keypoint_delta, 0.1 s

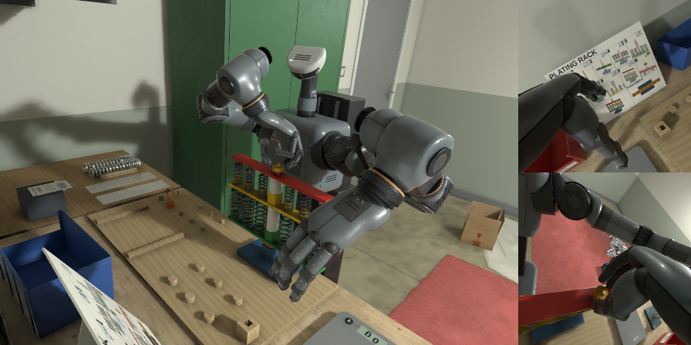R 64 280 773, 1 100 0, 100 -1 3, 29, tips 17 24 123, 26 70 124, 6 70 125, -13 40 67. L 98 312 426, -16 97 20, 80 0 60, 96, tips 17 13 122, 29 -106 123, 6 -107 125, -18 -107 121. Camera 1486, 2 38 93, 100 -6 0

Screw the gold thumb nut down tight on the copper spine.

R502502499503501500494501500t500502500i500498500m500498500r500500500 L501501499499499501500499501
